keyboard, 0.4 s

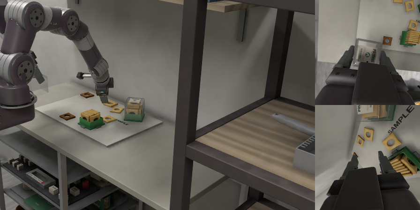R -197 669 1718, 4 75 66, 5 66 -75, 63. L -500 616 1740, 31 89 32, 72 0 -69, 76. Base. Camera 796, 2 38 92, 100 -5 0

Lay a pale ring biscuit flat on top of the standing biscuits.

R> d4 f6 w67 q12 l29 L> x2
